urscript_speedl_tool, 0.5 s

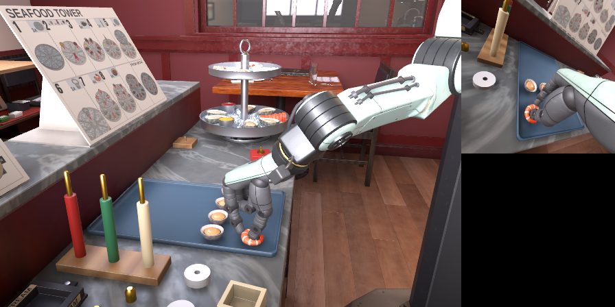R 29 377 587, -1 100 1, -76 -2 65, 2, tips 19 40 148, 22 70 150, 8 53 83, -13 50 73. Base. Camera 404, 0 36 93, 100 0 0

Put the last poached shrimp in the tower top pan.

speedl(in_tool([0.000, 0.002, -0.100, 0.00, 0.00, 0.00]), a=5)
rq_move(255)
set_thumb([0.000, 0.000, 0.000])
set_index([0.000, 0.000, 0.000])
set_middle([0.000, 0.000, 0.000])
set_ring([0.000, 0.000, 0.000])
set_base([0.000, 0.000, 0.000])
